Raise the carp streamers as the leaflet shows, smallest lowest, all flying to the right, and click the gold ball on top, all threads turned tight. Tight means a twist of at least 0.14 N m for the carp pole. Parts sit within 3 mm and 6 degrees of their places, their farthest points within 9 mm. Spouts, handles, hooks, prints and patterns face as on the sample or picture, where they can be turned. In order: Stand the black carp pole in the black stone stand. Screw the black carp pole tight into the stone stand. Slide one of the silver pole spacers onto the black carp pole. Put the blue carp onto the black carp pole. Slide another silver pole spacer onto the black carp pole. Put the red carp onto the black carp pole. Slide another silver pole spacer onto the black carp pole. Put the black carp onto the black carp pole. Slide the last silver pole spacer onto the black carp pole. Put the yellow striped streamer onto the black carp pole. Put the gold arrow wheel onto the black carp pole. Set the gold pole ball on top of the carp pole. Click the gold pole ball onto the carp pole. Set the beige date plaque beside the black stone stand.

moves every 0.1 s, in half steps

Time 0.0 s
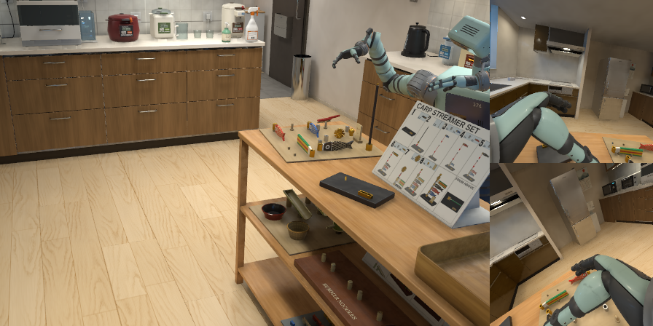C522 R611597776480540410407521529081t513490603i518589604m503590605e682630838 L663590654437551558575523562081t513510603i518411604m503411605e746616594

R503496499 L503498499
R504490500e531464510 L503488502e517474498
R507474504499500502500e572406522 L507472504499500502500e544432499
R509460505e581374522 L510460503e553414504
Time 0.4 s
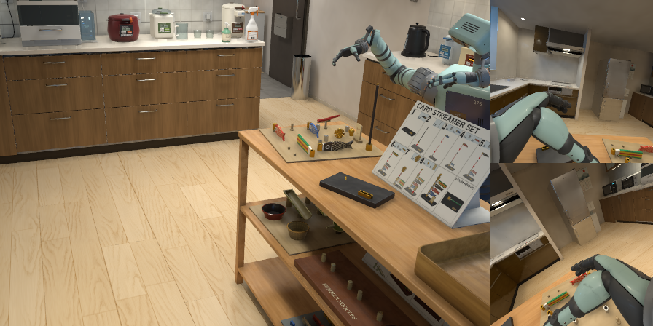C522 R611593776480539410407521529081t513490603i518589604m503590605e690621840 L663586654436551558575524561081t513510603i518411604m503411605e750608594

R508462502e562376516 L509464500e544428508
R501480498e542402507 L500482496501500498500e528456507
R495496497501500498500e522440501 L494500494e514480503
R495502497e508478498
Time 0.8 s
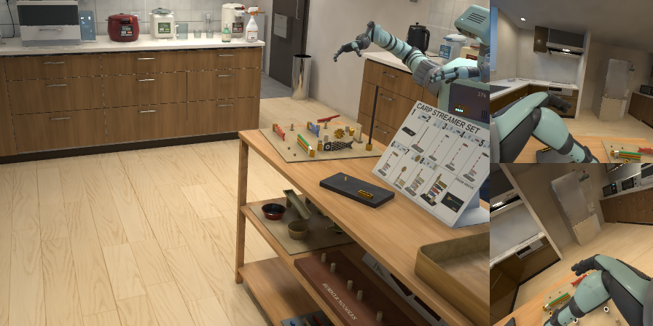C522 R611590776481540410407521529081t513490603i518589604m503590605e700599843 L663584654437551558575523561081t513510603i518411604m503411605e757597595

hold
hold
hold
B499499500
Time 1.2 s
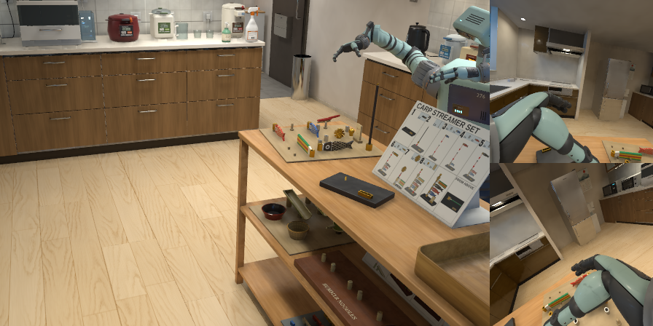C522 R611590776481540410407521529081t513490603i518589604m503590605e701599842 L663583654437551558575523562081t513510603i518411604m503411605e757597595

B497494498
B494487495
B491480493
B488473491
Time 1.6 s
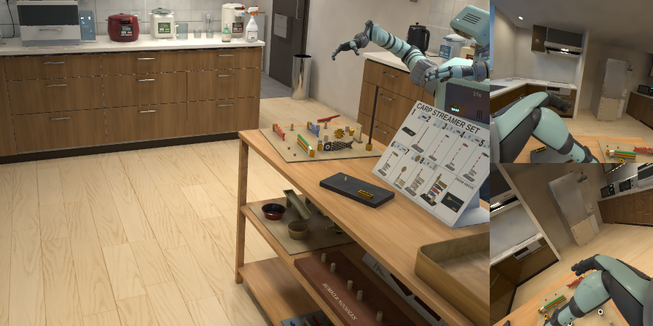C522 R610590784479540411407521531081t513490603i518589604m503590605e701599848 L660584661438551559576523560081t513510603i518411604m503411605e754597600

B484467489
B481461487
B479456485
B477451483
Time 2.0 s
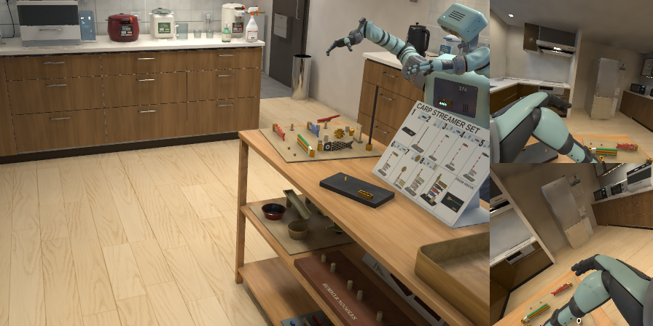C522 R608590810475540412409521535081t513490603i518589604m503590605e701599868 L653583685440551562579523557081t513510603i518411604m503411605e744597618

B475447482
B473443481
B471440479
B470439479
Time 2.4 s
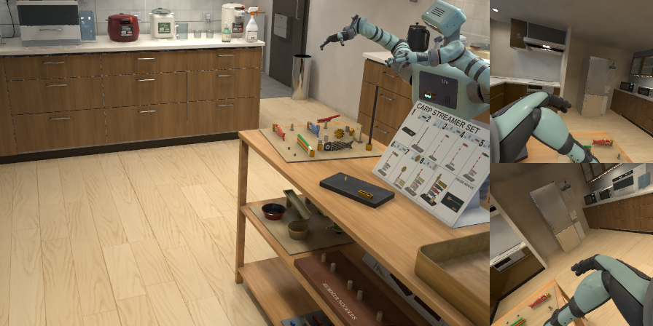C522 R606590846470540413411521540081t513490603i518589604m503590605e703599897 L643584718444551565582523552081t513510603i518411604m503411605e731597645

B470438479
B470437478
B470437478
B470438479
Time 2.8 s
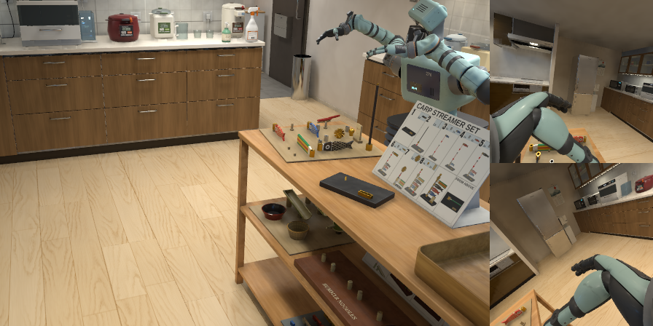C522 R607590885464540415414521546081t513490603i518589604m503590605e706599930 L635584755449551569586523546081t513510603i518411604m503411605e718597676

B471441480
L505496498 B472444480
B474447481
B476450483
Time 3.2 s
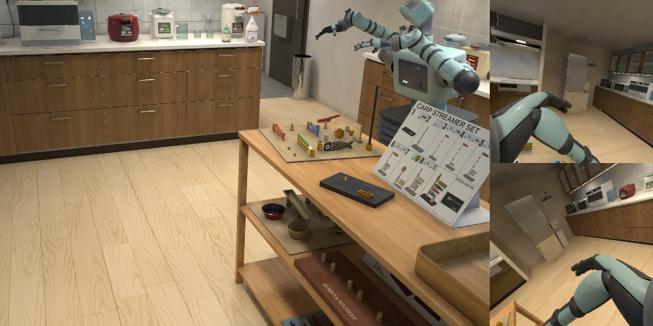C522 R610590920459539418417521551081t513490603i518589604m503590605e712599959 L631583789453552572588523541081t513510603i518411604m503411605e709597705

B479455485
B482461487
B485467489
B487473491
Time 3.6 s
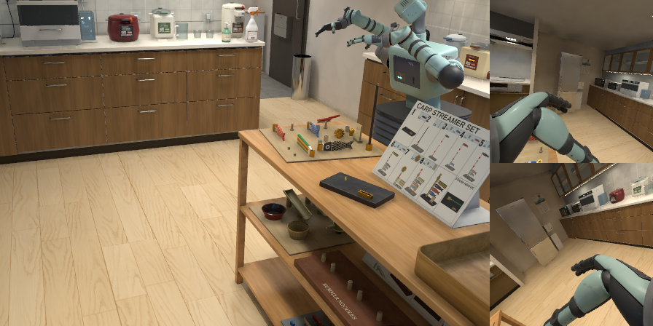C522 R613590943456539419419521554081t513490603i518589604m503590605e717599979 L628583811456552573590523538081t513510603i518411604m503411605e703597726

B490480493
B494487495
B497493498
B499497502
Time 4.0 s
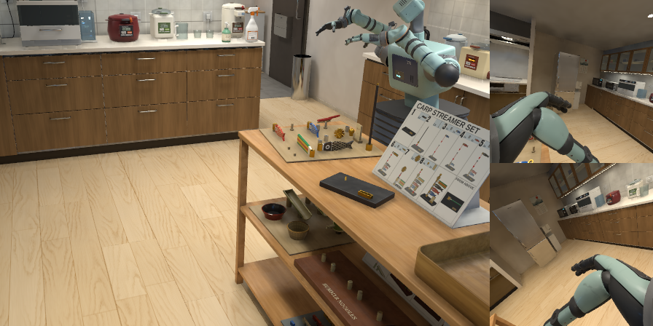C522 R614590949455539420419521555081t513490603i518589604m503590605e719599987 L628583818457552574590523537081t513510603i518411604m503411605e701597734

B500495508
B501489514
B501483521
B500478527
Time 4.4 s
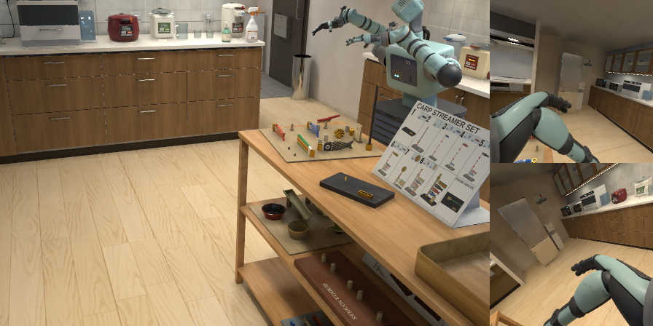C522 R608590947459540418417521551081t513490603i518589604m503590605e712599990 L629583816453551572588523541081t513510603i518411604m503411605e705597737

B500472534
B501467540
B502463546
B502459551
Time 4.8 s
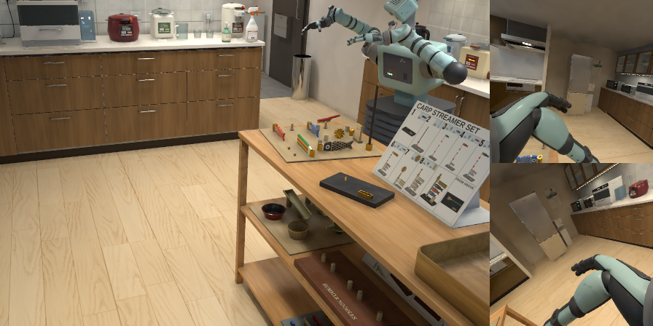C522 R592590945470540413411521540081t513490603i518589604m503590605e691599999 L630583818444551565582523552081t513510603i518411604m503411605e714597747

B503454556
B503450561
B503447566
B503444570
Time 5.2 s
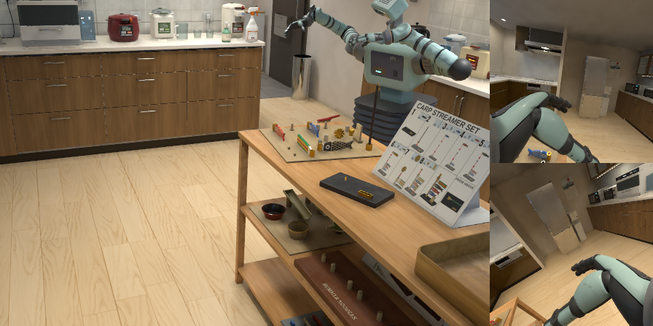C522 R569590937488540409405521522081t513490603i518589604m503590605e657599999 L630583820432551553570523567081t513510603i518411604m503411605e727597766

B504441573
B504438576
B505436579
B505435581
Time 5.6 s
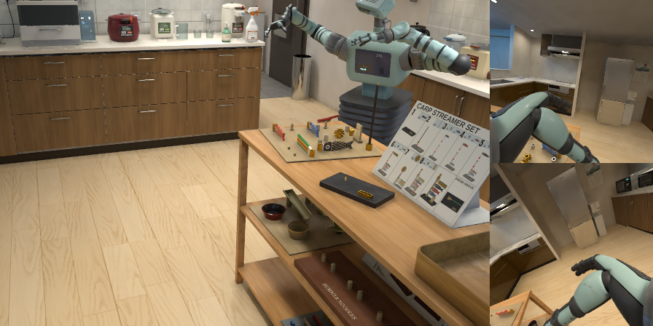C522 R543590922510540409402521499081t513490603i518589604m503590605e612599999 L631583822422551535552523582081t513510603i518411604m503411605e737597792

B505434581
B505433582
B505433583
B505433583
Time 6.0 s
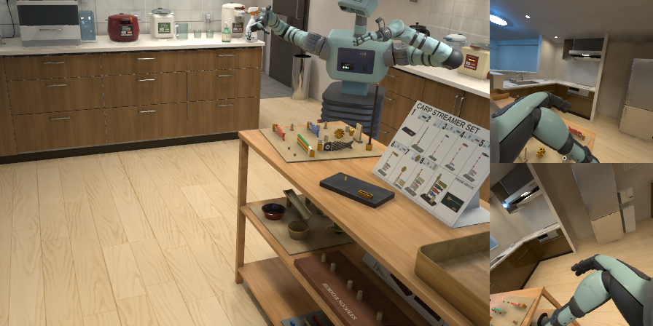C522 R520590899533539414406521474081t513490603i518589604m503590605e564599999 L630583825415551514530523593081t513510603i518411604m503411605e741597822

B505434581
B505435581
B505437578
B504438576
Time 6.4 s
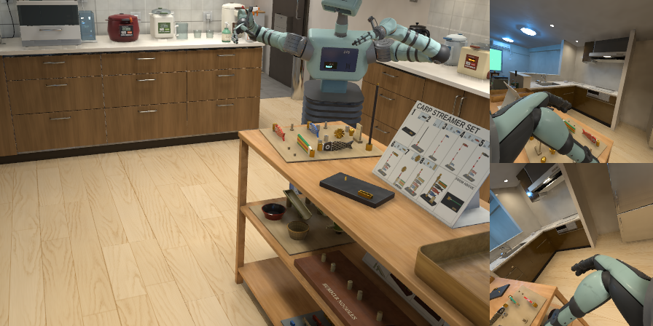C522 R504590871553539425415521452081t513490603i518589604m503590605e521599985 L629583826415551493506523597081t513510603i518411604m503411605e737597852

B504441573
B504444570
B503447566
B503450561
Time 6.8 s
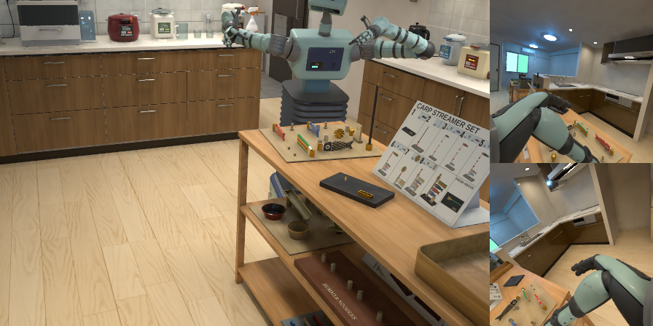C522 R497590848566540436426521436081t513490603i518589604m503590605e489599959 L628583828417552477488523597081t513510603i518411604m503411605e728597876

B503454556
B502458551
B501463546
B501468541
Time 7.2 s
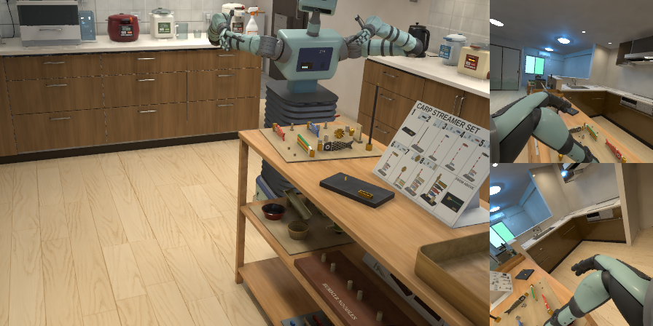C522 R494590826576539449438521424081t513490603i518589604m503590605e468599936 L627583829423552463471523593081t513510603i518411604m503411605e718597893

B501472535
B501477528
B500483521
B500488515
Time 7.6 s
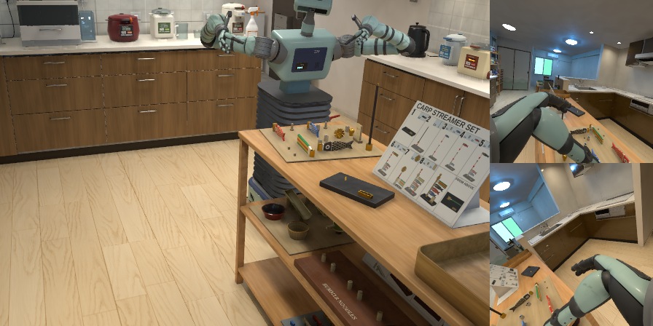C522 R495590816580540455444521420081t513490603i518589604m503590605e459599922 L627583829426552457464523590081t513510603i518411604m503411605e711597901

B500493508
B500497502
B500494500
B500486500
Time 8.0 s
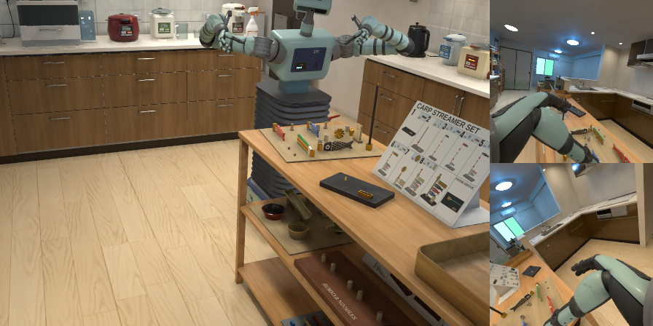C522 R495589815580540455445521419081t513490603i518589604m503590605e456599919 L626583829426551456463523590081t513510603i518411604m503411605e709597902

B500477500
B500470500
B500463500
B500456500
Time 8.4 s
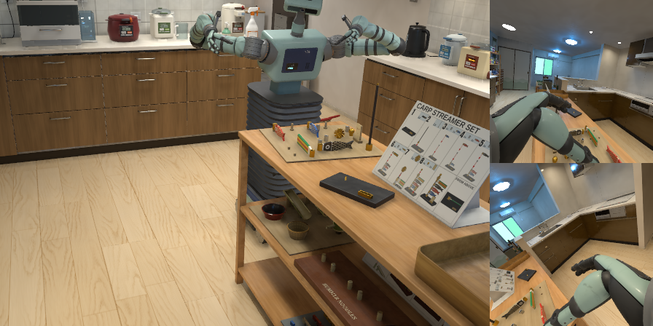C522 R480590809580540456445521419081t513490603i518589604m503590605e444599914 L612583823426551456463523590081t513510603i518411604m503411605e697597897

B500450500
B500445500
B500440500
B500436500
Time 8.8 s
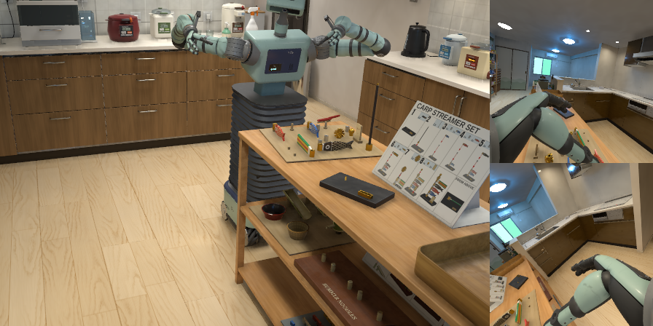C522 R461590800580540455445521419081t513490603i518589604m503590605e422599905 L593583815426551456463523590081t513510603i518411604m503411605e675597888

B500433500
B500431500
B500430500
B500430500
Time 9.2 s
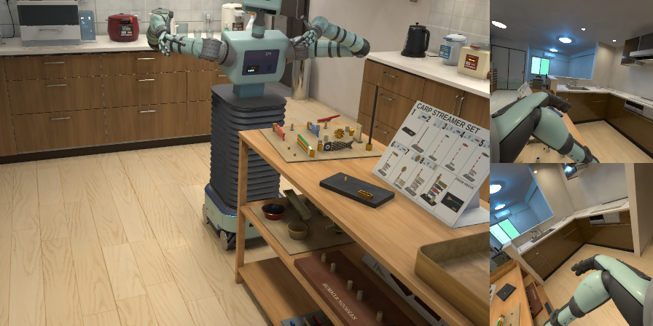C522 R429590787580540456445521419081t513490603i518589604m503590605e394599893 L560583801426551456463523590081t513510603i518411604m503411605e647597876

B500431500
B500433500
B500435500
B500439500
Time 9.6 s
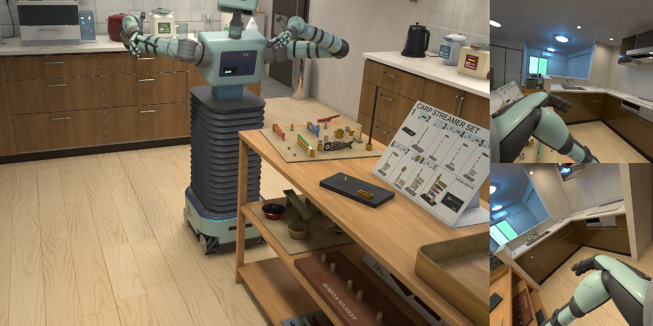C522 R401590775580539456445521419081t513490603i518589604m503590605e367599881 L533583790426552456463523590081t513510603i518411604m503411605e620597864

B500444500
B500449500
B500454500
B500461500
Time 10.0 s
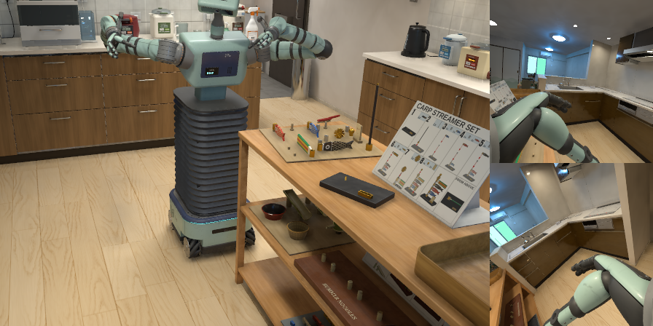C522 R381590766580539456445521419081t513490603i518589604m503590605e345599872 L513583781426552456463523590081t513510603i518411604m503411605e599597856

B500468500
B500475500
B500483500
B500492500
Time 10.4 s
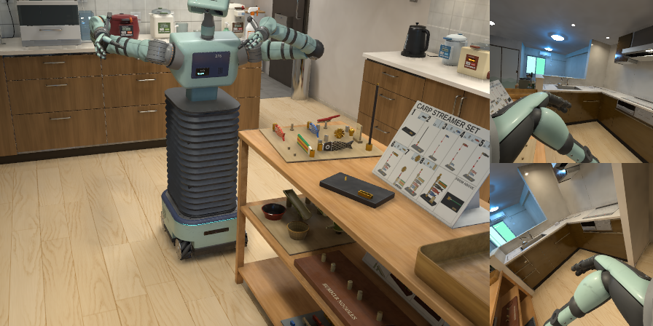C522 R372590763580539456445521419081t513490603i518589604m503590605e335599868 L504583777426552456463523590081t513510603i518411604m503411605e588597851

B500497502
B500495506
B500490513
B500484520
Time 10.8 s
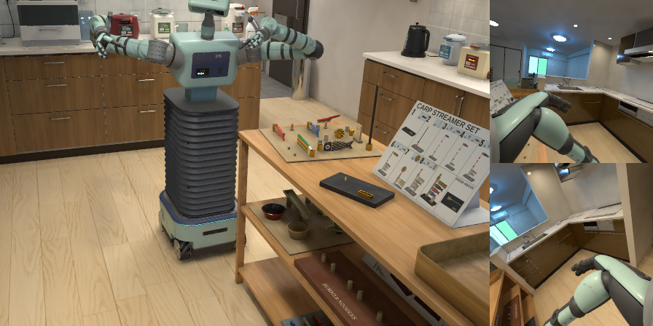C522 R374589760581540458447521418081t513490603i518589604m503590605e333599864 L505583778427551454460523589081t513510603i518411604m503411605e586597852

B501478526
B501473533
B501469539
B501464545
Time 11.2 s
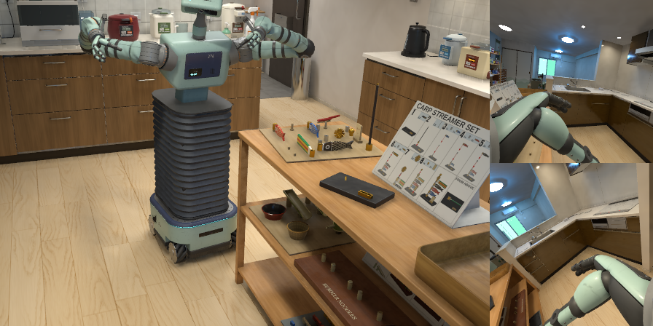C522 R375590746586540467456521412081t513490603i518589604m503590605e324599847 L503583778433551447451523584081t513510603i518411604m503411605e577597860

B502459551
B503455556
B503451560
B503447565
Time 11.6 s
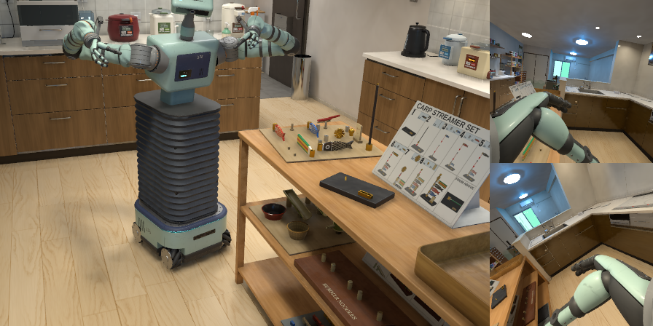C522 R381590724590540483473521406081t513490603i518589604m503590605e314599817 L502583779443551436437523574081t513510603i518411604m503411605e561597872

B503444569
B504441573
B504438576
B504436578
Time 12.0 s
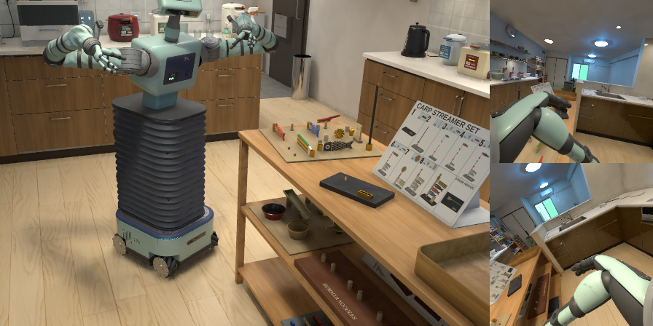C522 R395590699592540504495521402081t513490603i518589604m503590605e308599774 L500583780459551424422523558081t513510603i518411604m503411605e537597884

B505435580
B505434582
B505433583
B505432583
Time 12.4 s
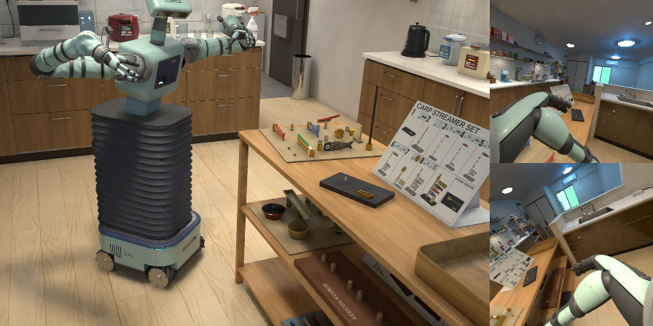C522 R416590675588540527520521404081t513490603i518589604m503590605e313599727 L497583779480551417410523536081t513510603i518411604m503411605e507597890

B505433583
B505434582
B505434581
B505436579
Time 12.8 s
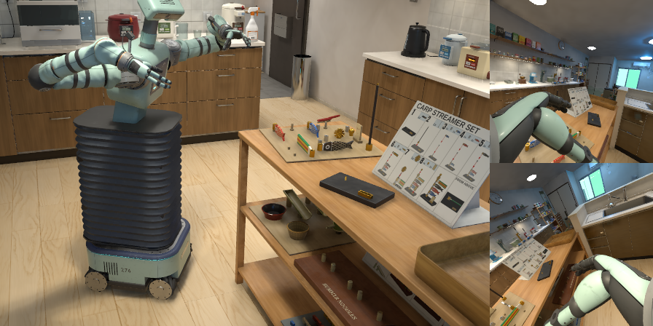C522 R442590657578539548543521412081t513490603i518589604m503590605e330599681 L495583778501551414404523512081t513510603i518411604m503411605e477597888

B505438576
B504441573
B504444570
B503447566
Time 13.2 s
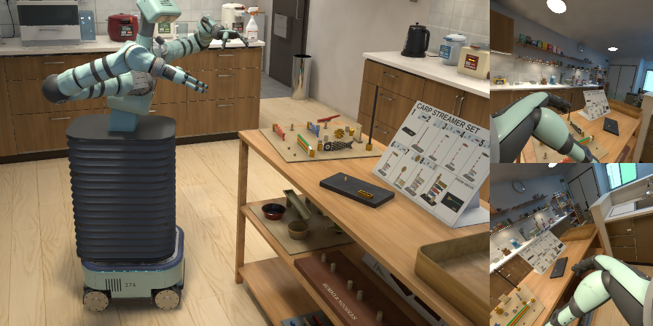C522 R469590647566539564561521424081t513490603i518589604m503590605e355599645 L494583777520551417403523491081t513510603i518411604m503411605e451597880

B503450561
B502454556
B502458551
B502463546
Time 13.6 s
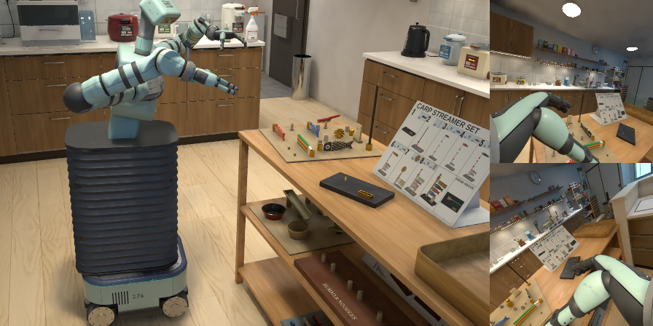C522 R488590644555539573572521434081t513490603i518589604m503590605e379599622 L493583776533552421406523476081t513510603i518411604m503411605e432597870

B501468540
B501473534
B501478528
B500483521
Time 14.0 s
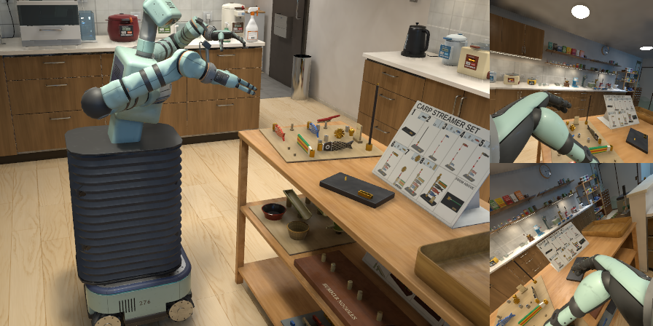C522 R503590644546540579579521443081t513490603i518589604m503590605e396599610 L492583776542552425409523465081t513510603i518411604m503411605e422597862

B500488514
B500494507
B500497499
B501492488
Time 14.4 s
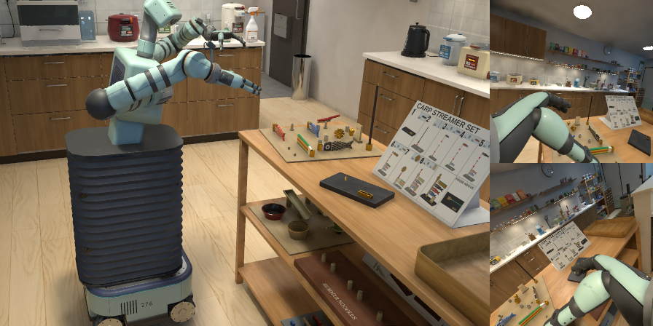C522 R505590643546540580580521444081t513490603i518589604m503590605e400599607 L492583775543551425410523464081t513510603i518411604m503411605e420597859

B502483476
B503474464
B504467453
B504460443
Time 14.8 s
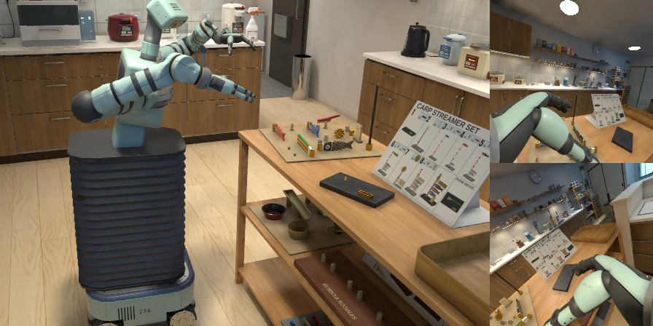C522 R500590618555540573573521434081t513490603i518589604m503590605e393599597 L504584751533551421406523476081t513510603i518411604m503411605e439597846

B504454435
B504450430
B504448426
B503447425
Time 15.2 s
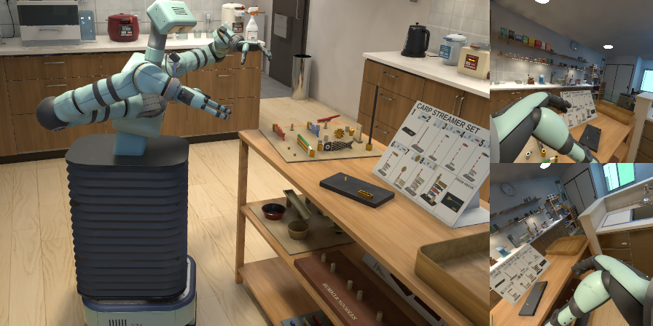C522 R483590577570540560557521420081t513490603i518589604m503590605e374599580 L516583706515551416403523497081t513510603i518411604m503411605e472597814

B503448426
B504450429
B504453434
B504459442
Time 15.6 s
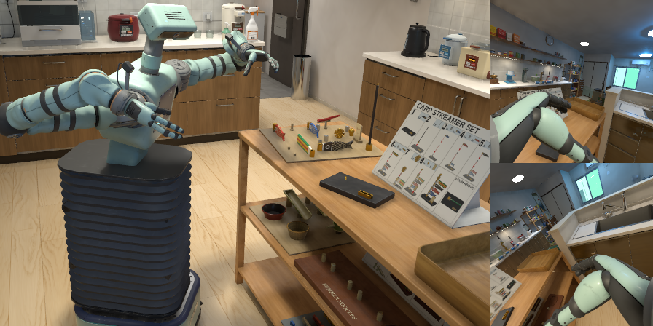C522 R461590544580539546541521411081t513490603i518589604m503590605e352599567 L518583664499552414404523515081t513510603i518411604m503411605e498597774

B503465451
B503473462
B502481473
B501490486
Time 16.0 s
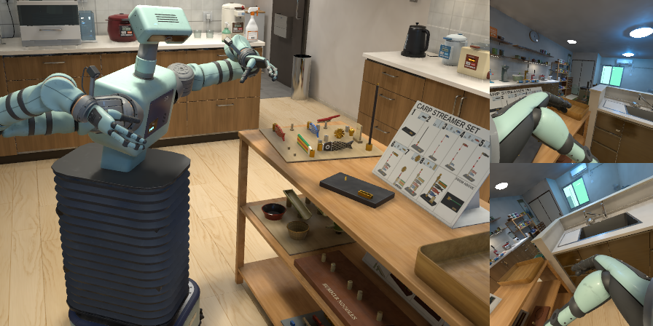C522 R443590525585539535529521407081t513490603i518589604m503590605e339599562 L514583637488552415407523527081t513510603i518411604m503411605e509597750

hold
hold
hold
hold
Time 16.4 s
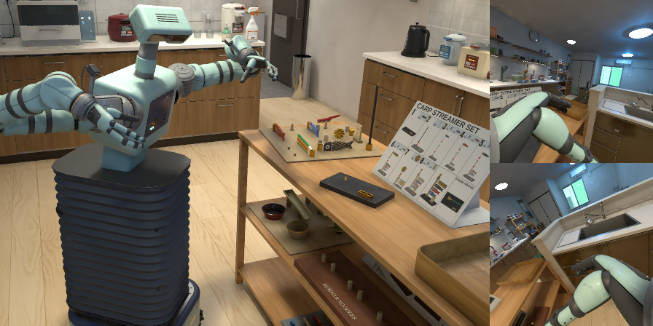C522 R444590526585540535529521406081t513490603i518589604m503590605e338599561 L515583638488551415407523527081t513510603i518411604m503411605e509597748

hold
hold
hold
hold
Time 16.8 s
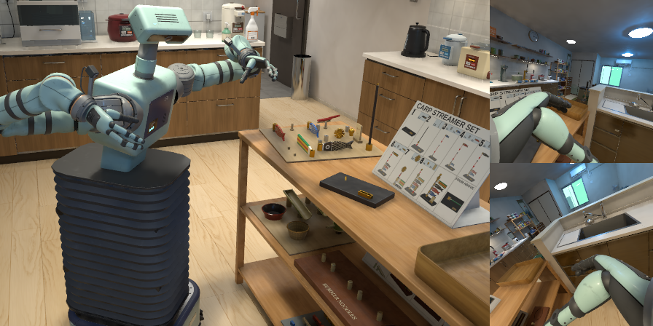C522 R443590525585539535529521407081t513490603i518589604m503590605e338599561 L514583637488551415407523527081t513510603i518411604m503411605e510597748

B501501500
B507506500
B519515500
B530524500
